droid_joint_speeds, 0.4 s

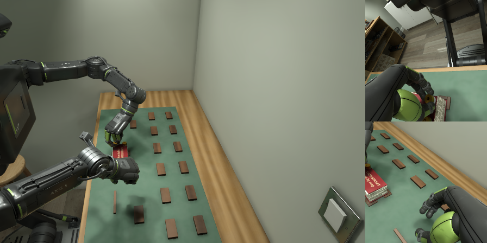R joints 102 74 -106 116 99 -44 20, 440 -223 948, -15 31 -94, 90 43 0, 26, tips 15 26 124, 24 67 125, 6 68 125, -10 40 66, -21 39 59. L joints 87 25 -94 84 126 -83 -89, 412 45 900, -1 0 -100, 81 59 0, 8, tips 15 -36 124, 24 -60 125, 6 -59 125, -10 -43 56, -22 -42 51. Torso joints 379. Base. Camera 482 -882 1587, 19 82 -53, 98 -19 6

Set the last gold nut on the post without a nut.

[0.00, 0.00, 0.00, 0.00, 0.00, 0.00, 0.00, 0.72, 0.000, 0.000, 0.000, 0.000, 0.000, 0.000, 0.000, 0.000, 0.000, 0.000, 0.000, 0.000, 0.000, 0.000, 0.000, 0.07, -0.54, -0.11, -0.40, -0.19, -0.87, -1.42, 1.00, 0.000, 0.000, 0.000, 0.000, 0.000, 0.000, 0.000, 0.000, 0.000, 0.000, 0.000, 0.000, 0.000, 0.000, 0.000, -0.002, 0.000, 0.000, 0.000]
